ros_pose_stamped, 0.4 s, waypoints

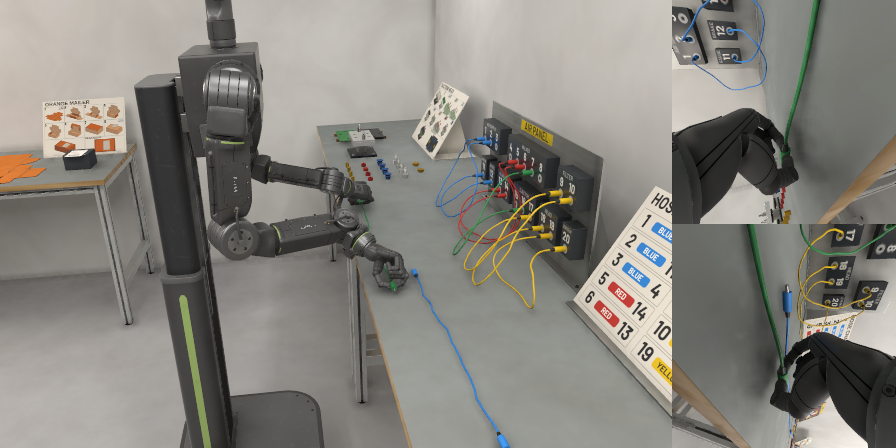R 410 -226 12, 4 -74 -67, 100 -1 8, 2, tips 14 27 90, 17 48 92, 5 36 58, -8 34 52, -17 33 47. L 414 369 11, 4 73 -68, -100 0 -6, 3, tips 15 -27 90, 16 -48 91, 5 -37 59, -8 -33 53, -18 -33 47. Base. Camera 179 -1427 687, 8 92 -38, 99 -10 -5
right_pose: {position: {x: 0.4103, y: -0.2260, z: 0.0116}, orientation: {x: 0.661, y: 0.632, z: -0.263, w: 0.309}}
right_gripper: {position: 0.0023}
right_thumb: {thumb_x: 0.0141, thumb_y: 0.0271, thumb_z: 0.0899}
right_index: {index_x: 0.0172, index_y: 0.0478, index_z: 0.0920}
right_middle: {middle_x: 0.0053, middle_y: 0.0362, middle_z: 0.0578}
right_ring: {ring_x: -0.0083, ring_y: 0.0341, ring_z: 0.0524}
right_little: {little_x: -0.0173, little_y: 0.0329, little_z: 0.0473}
left_pose: {position: {x: 0.4137, y: 0.3686, z: 0.0111}, orientation: {x: -0.657, y: 0.638, z: 0.263, w: 0.304}}
left_gripper: {position: 0.0029}
left_thumb: {thumb_x: 0.0147, thumb_y: -0.0269, thumb_z: 0.0900}
left_index: {index_x: 0.0159, index_y: -0.0482, index_z: 0.0915}
left_middle: {middle_x: 0.0053, middle_y: -0.0366, middle_z: 0.0585}
left_ring: {ring_x: -0.0084, ring_y: -0.0333, ring_z: 0.0526}
left_little: {little_x: -0.0175, little_y: -0.0331, little_z: 0.0475}
base: {forward: 0.0000, left: 0.0000, turn_left: 0.000}

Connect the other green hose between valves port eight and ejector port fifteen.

right_pose: {position: {x: 0.4095, y: -0.2118, z: 0.0872}, orientation: {x: 0.661, y: 0.632, z: -0.263, w: 0.309}}
right_gripper: {position: 0.0000}
right_thumb: {thumb_x: 0.0152, thumb_y: 0.0317, thumb_z: 0.0881}
right_index: {index_x: 0.0162, index_y: 0.0438, index_z: 0.0900}
right_middle: {middle_x: 0.0055, middle_y: 0.0372, middle_z: 0.0543}
right_ring: {ring_x: -0.0083, ring_y: 0.0341, ring_z: 0.0499}
right_little: {little_x: -0.0173, little_y: 0.0329, little_z: 0.0453}
left_pose: {position: {x: 0.4139, y: 0.3551, z: 0.0866}, orientation: {x: -0.657, y: 0.638, z: 0.263, w: 0.304}}
left_gripper: {position: 0.0000}
left_thumb: {thumb_x: 0.0144, thumb_y: -0.0315, thumb_z: 0.0890}
left_index: {index_x: 0.0159, index_y: -0.0441, index_z: 0.0905}
left_middle: {middle_x: 0.0052, middle_y: -0.0366, middle_z: 0.0555}
left_ring: {ring_x: -0.0083, ring_y: -0.0334, ring_z: 0.0496}
left_little: {little_x: -0.0175, little_y: -0.0331, little_z: 0.0455}
base: {forward: 0.0001, left: -0.0001, turn_left: 0.000}
